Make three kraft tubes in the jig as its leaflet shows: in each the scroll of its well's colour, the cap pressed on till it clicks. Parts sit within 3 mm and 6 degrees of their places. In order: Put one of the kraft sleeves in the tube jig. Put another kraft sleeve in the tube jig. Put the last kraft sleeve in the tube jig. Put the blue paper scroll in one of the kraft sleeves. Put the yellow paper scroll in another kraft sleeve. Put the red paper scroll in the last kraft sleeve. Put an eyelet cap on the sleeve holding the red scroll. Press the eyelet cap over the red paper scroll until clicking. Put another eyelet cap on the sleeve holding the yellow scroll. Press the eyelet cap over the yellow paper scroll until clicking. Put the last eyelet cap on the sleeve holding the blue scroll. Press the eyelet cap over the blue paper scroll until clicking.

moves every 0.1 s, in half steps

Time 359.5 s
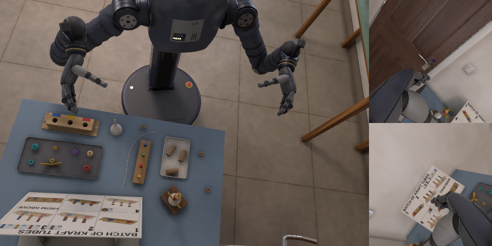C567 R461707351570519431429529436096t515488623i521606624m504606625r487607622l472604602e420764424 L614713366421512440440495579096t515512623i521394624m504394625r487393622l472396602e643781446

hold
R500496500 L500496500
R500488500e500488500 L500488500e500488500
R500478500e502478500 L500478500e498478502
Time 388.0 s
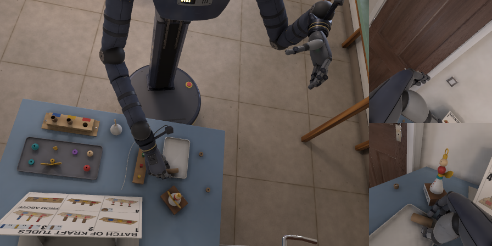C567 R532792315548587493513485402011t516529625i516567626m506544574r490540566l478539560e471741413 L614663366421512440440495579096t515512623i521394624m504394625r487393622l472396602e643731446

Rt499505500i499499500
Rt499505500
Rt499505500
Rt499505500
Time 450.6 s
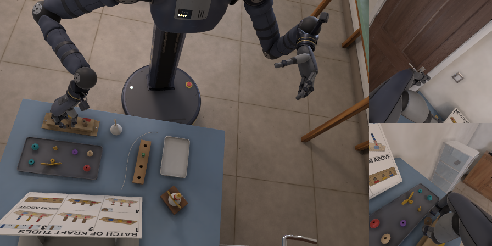C567 R432765350510595469403503478006t516532624i516560625m507545563r490543556l478542551e412725439 L614681366421512440440495580096t515512623i521394624m504394625r487393622l472396602e643748446

R390520570506536504500
R419530568506532504500
R447536560504526504500e508508551
R476536546502518504500e509510535
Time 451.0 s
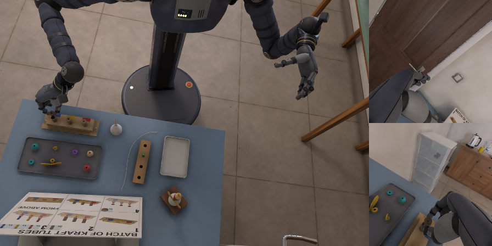C567 R416772364501596470400501499006t516532624i516560625m507545563r490543556l478542551e412723453 L614681366421512440440495580096t515512623i521394624m504394625r487393622l472396602e643748446

R493530534500514504500t501509498i501491497m500500499e508510523
R500518520t501505499i501494498e507508511
Rt501504499i501495499m500499501r500500501l500499501
R500500500502500500500t501505499m500499503r500499502l501499502
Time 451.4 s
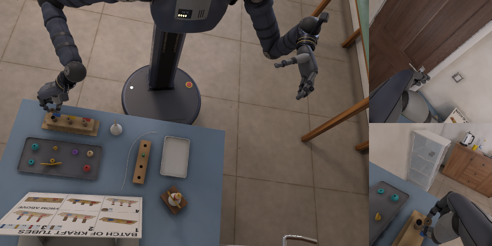C567 R416775368499595470400500503007t516531624i516561626m507544563r490543557l478541552e413725456 L614681366421512440440495580096t515512623i521394624m504394625r487393622l472396602e643748446

hold
R500500500r500499502
R500502498
R499506492
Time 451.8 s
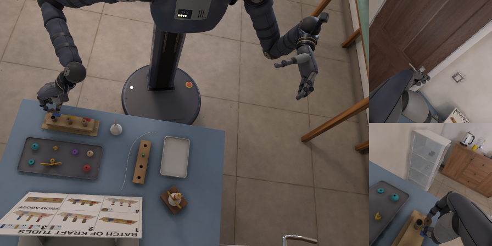C567 R416775367499596471400500503006t516531625i516561626m507544566r490542559l479541553e413725456 L614681366421512440440495580096t515512623i521394624m504394625r487393622l472396602e643748446

R497510482
R498512480
R499510482
R499510490
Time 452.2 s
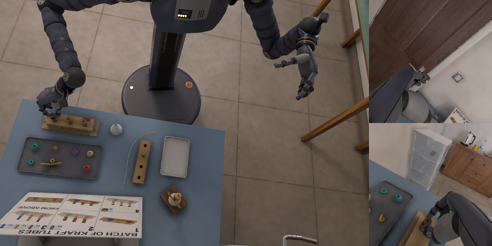C567 R416777363499596471400500503006t516531625i516561626m507544566r490542559l479541553e413726452 L614681365421513440440495579096t515512623i521394624m504394625r487393622l472396602e643748446

R500510496
R500508500
R500506500498500500500
R500506500496500500500
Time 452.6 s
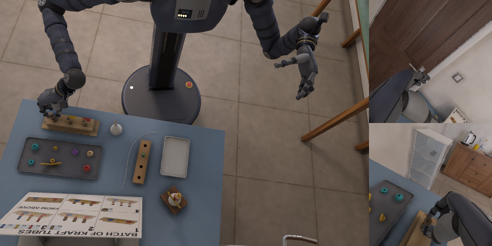C567 R416779363499595470400500503006t516531625i516561626m507544566r490542559l479541553e414727452 L614681366421512440440495579096t515512623i521394624m504394625r487393622l472396602e643748446

R500506500492500501500
R500504502484500501500
R500504504478500500500e507502535
R500506506476500500500
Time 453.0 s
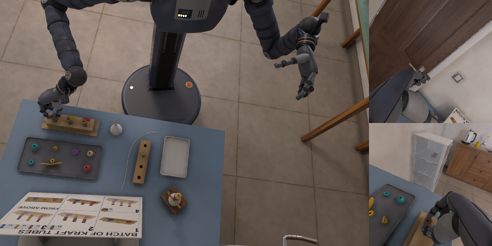C567 R416780363498591459400499503006t516531625i516561626m507544566r490542559l479541553e415728457 L614681366421512440440495580096t515512623i521394624m504394625r487393622l472396602e643748446

R501506508478500500500
R502506506486500501500
hold
hold
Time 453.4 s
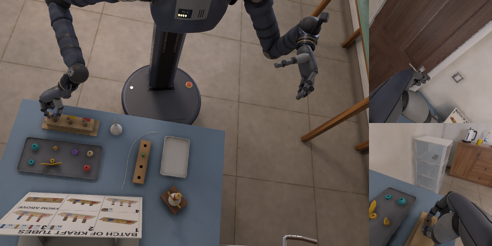C567 R416781364498587451400499503006t516531625i516561626m507544566r490542559l479541553e417729462 L614681366421512440440495580096t515512623i521394624m504394625r487393622l472396602e643748446

hold
R500504500t500503499i500497499m500500501
Rt499500500i500501500m500500499
Rt500498500i500502500m500500499
Rt500497500i500503500m500500499
R498500498t500496500i499504500
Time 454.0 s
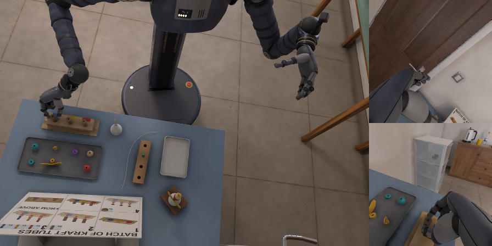C567 R416781364498587451400499503009t516529625i516563626m507544565r490542559l479541553e418730462 L614681366421512440440495579096t515512623i521394624m504394625r487393622l472396602e643748446

R500496500t500493500i500508500m500500502r500500502l500500502
R500488500t500495500i500507500m499501504r500499504l500499502
R502484500t499497500m499500504r500499505
R504478500500500496500m499500506r500499504l500500502
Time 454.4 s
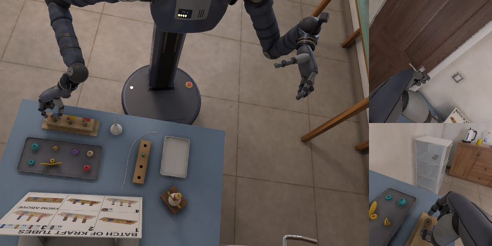C567 R416779363498587451400499503019t516523625i516570626m506544568r490541563l479540555e417729462 L614681366421512440440495580096t515512623i521394624m504394625r487393622l472396602e643748446

R510476501501500492500i499500500m500500502l500500502
R520480500499500486500m500500502r500500502e494492500
R526488498499500482500m500500502l500500502
R520498500501500486500m500499503
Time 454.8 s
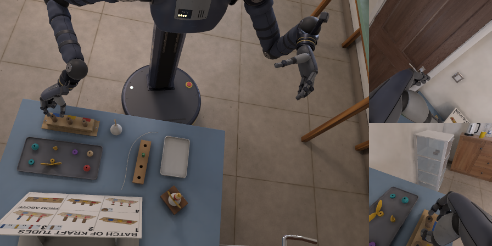C567 R420775363506587451400509503019t515523625i515571626m506544571r490540566l478540557e416728462 L614681366421512440440495579096t515512623i521394624m504394625r487393622l472396602e643748446

R510506499m500500502l500500502
R504512500500500498500m500500502
R500514500
R498518502m500500501l501499501
